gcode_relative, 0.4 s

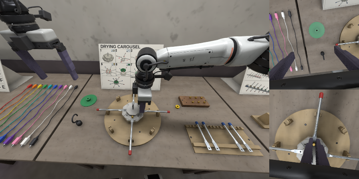R 412 -63 846, 0 0 -100, -99 12 0, 9. L 492 289 1008, 0 0 -100, -11 -99 0, 128. Base. Camera 153 -6 1226, 73 -6 -68, -8 -100 0

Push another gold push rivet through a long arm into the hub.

T1 G91 G1 X0.0 Y0.3 Z-2.9 A0.0 B0.0 C0.0 S0.4
